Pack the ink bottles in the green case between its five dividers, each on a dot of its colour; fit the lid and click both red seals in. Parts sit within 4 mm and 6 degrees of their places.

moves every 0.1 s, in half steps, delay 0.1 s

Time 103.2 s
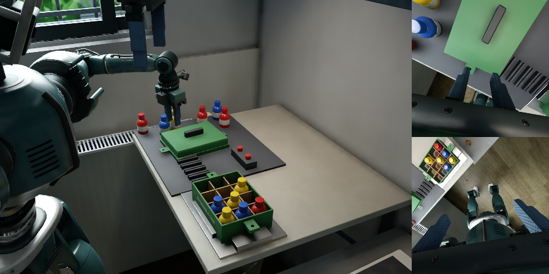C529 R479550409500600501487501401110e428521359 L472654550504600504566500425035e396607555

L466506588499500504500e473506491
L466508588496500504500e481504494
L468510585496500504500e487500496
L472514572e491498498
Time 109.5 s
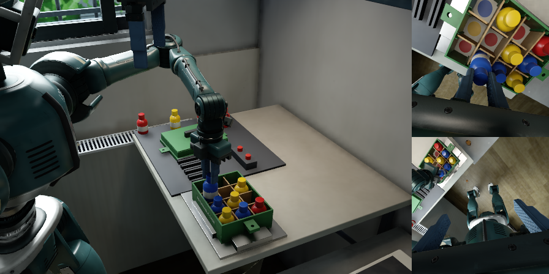C529 R479550409500600501486501401110e428522360 L505658462499600501566501425022e475587528

L500542500499500499500e504512496
L500532500
L500518500
hold
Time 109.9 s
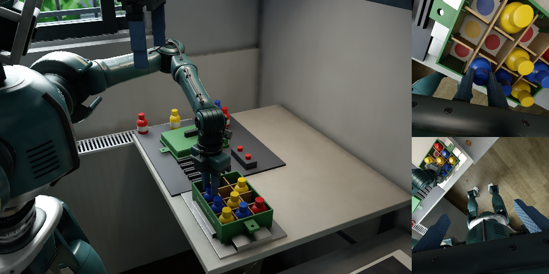C529 R479550409500600501486501401110e428522360 L505666462500600500566500425022e476589527

hold
L500502500500500500513
hold
hold
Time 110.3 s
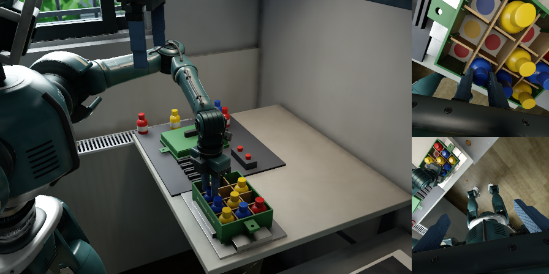C529 R479550409500600501486501401110e428522360 L505667461500600500566500425033e476589527

hold
L500486503
L500466503
L504456522501498499500
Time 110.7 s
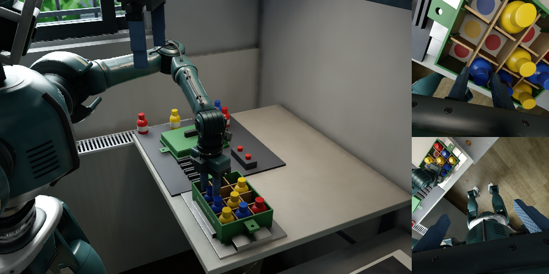C529 R479550409500600501486501401110e428522360 L505665462500600500566500425035e475588528

L508462562503496497500
L511474592503496497500
L512484603506496497500e442496558
L513490604506494497500e441498552
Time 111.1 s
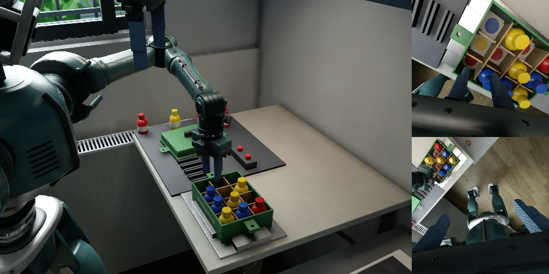C529 R479550409500600501487501401110e428521360 L507657476502600502568500426035e465586539

L513494604506494497500e441502547
L512496606507494495500e440504542
L513496607507494495500
L515496608504494496500
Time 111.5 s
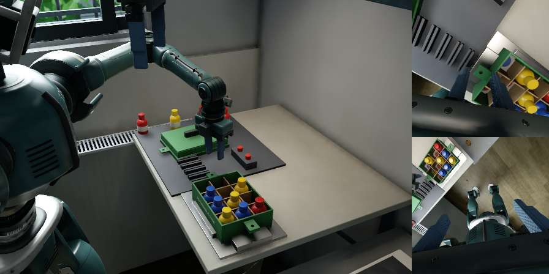C529 R479550409500600501486501401110e428522360 L510656500505600506571501429035e452588548

L512498608504494496500
L512500608507494495500
L513500610507494495500
L515500608507494495500
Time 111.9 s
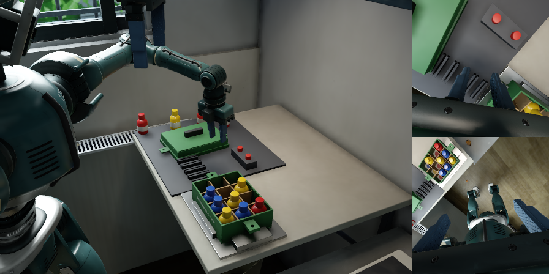C529 R479550409500600501487501401110e428522360 L513655527508599511574501433035e442590554

L513500607507494495500
L512500608507494495500
L513500607505492494500
L513500607504494496500
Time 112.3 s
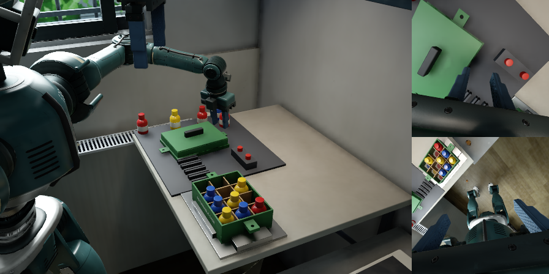C529 R479550409500600501487501401110e428522360 L516656548510598515577502436035e437592555

L513502604506494497500e499496499
L513502601507494495500e503494497
L513502601507494495500e510496495
L512504600505494494500e520500493
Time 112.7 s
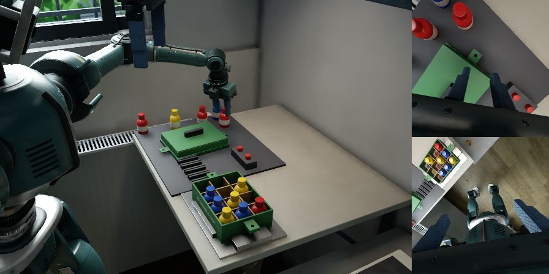C529 R479550409500600501486501401110e428521359 L519656573512597519580502441035e438591555

L513506599505494494500e525498490
L511506586506496497500
L508510562504496498500
L506510538503498497500
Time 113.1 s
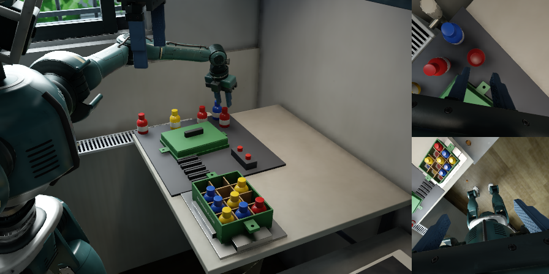C529 R479550409500600501486501401110e428521359 L520657591514597522582501443035e444591553

hold
hold
hold
hold
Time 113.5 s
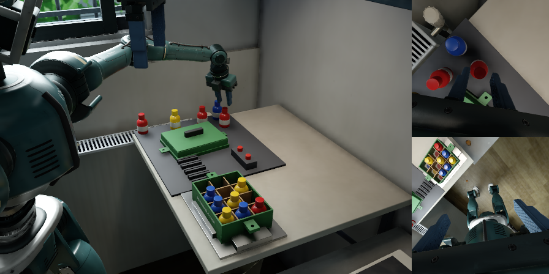C529 R479550409500600501486501401110e428521359 L521658594515596523583501444035e445592552

L501512501
L501524501
L500528500
L500528500
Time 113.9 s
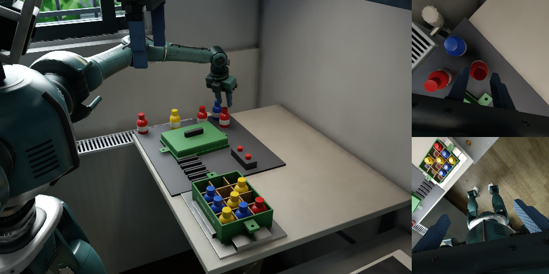C529 R479550409500600501486501401110e428521359 L521662594515596523583501444035e446593552

L501526499
L500522500
L500512500
L500504500
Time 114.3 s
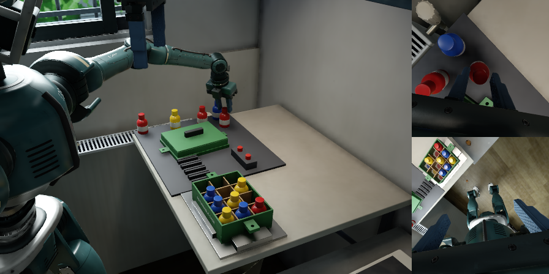C529 R479550409500600501486501401110e428521359 L521667594515596523583501444035e447594551

hold
L500500500500498500483
hold
hold
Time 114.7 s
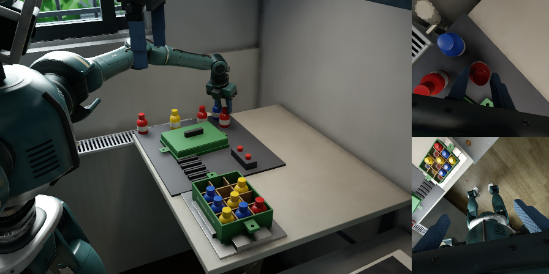C529 R479550409500600501486501401110e428521359 L521667594515596523583501444035e447594551

hold
hold
hold
hold
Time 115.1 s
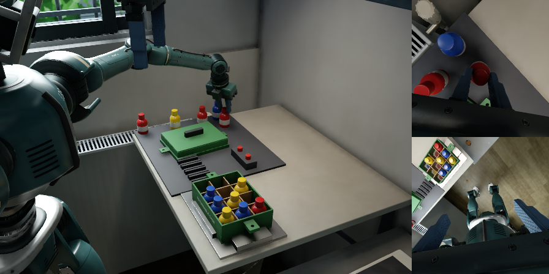C529 R479550409500600501486501401110e428521359 L521667594515596523583501444023e447594551

hold
L500496500
L500478500500500500495
L500456497
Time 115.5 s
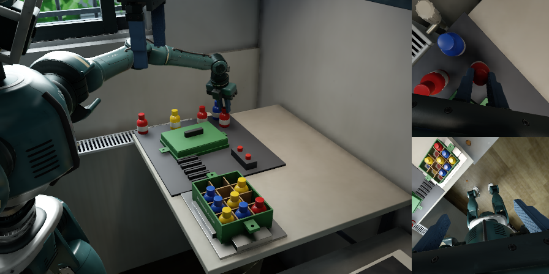C529 R479550409500600501486501401110e428521359 L521664594515596523583501444022e447593551

L499434489
L502422474
L505426450
L507438430
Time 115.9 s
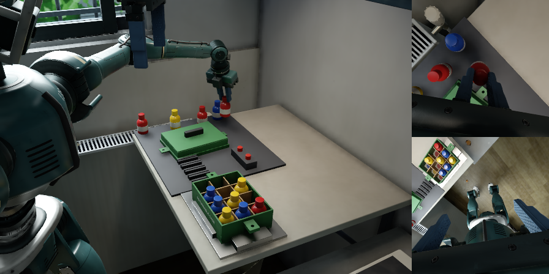C529 R479550409500600501486501401110e428521360 L522648586515596524583501444022e442590553

L508452418
L509464410
L508474405e503490497
L508480402e510486495
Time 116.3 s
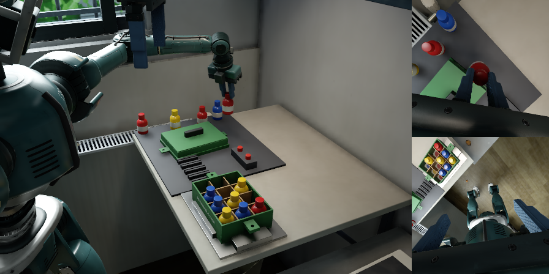C529 R479550409500600501486501401110e428521360 L524641566515596524583501445022e440589554

L510486400
L510490398
L510492398
L508494399
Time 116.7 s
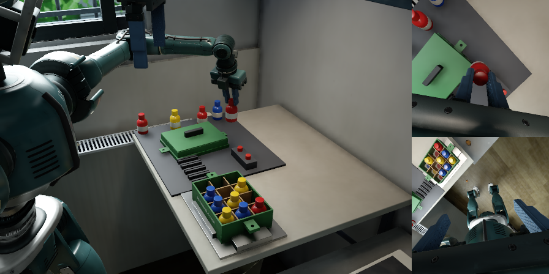C529 R479550409500600501487501401110e428522360 L526639546515596524583501445022e445587552

L509496395
L509498395e544482475
L510500398e548480471
L511500396e548482468
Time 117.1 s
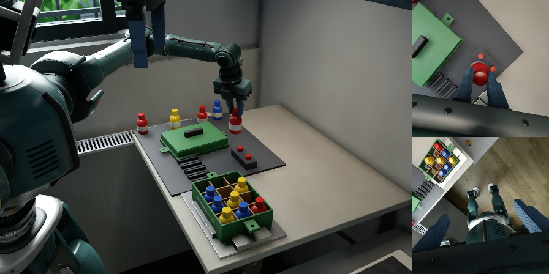C529 R479550409500600501487501401110e428521360 L528638523515596524583501444022e454583547

L509500395e549482464
L508500396
L510500398
L509500395
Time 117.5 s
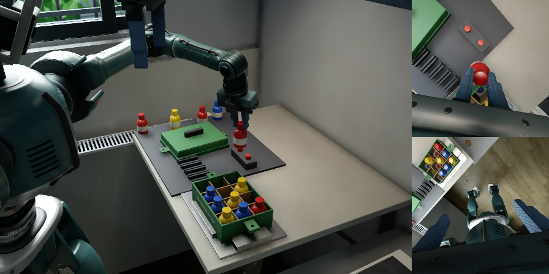C529 R479550409500600501486501401110e428521359 L530638500515596524583501444022e466580538

L509500395
L510502398e552486434
L510506400
L508512402
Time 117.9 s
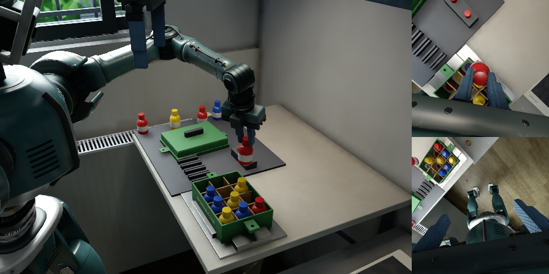C529 R479550409500600501486501401110e428522360 L532639478515596524583501445022e477578523

L507528412
L507540425
L505544450
L502540477
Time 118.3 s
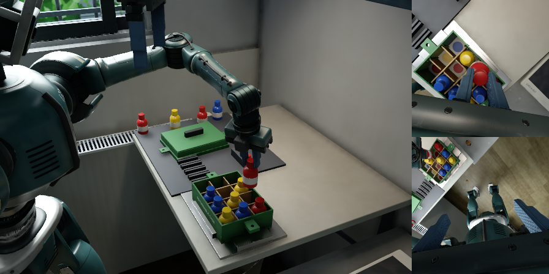C529 R479550409500600501487501401110e428522360 L533648461515596524583501444022e484581511

L500524494
L500508500
hold
hold
L500508500
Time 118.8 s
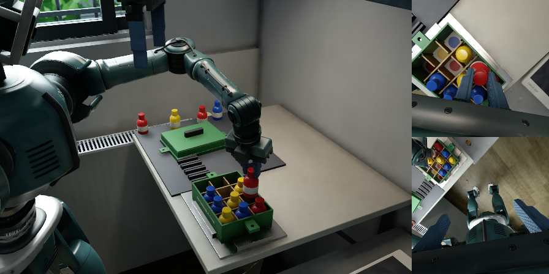C529 R479550409500600501486501401110e428522360 L533650461515596523583501444022e485583510

L499520501
L500532500e503510497
L500538500e503512497
L500546500e503518497
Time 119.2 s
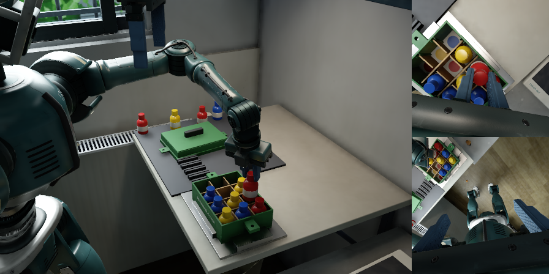C529 R479550409500600501487501401110e428521359 L533655461515596524583501444022e486585510

L500550500e505520491
L501542499
L500532500
L500518500
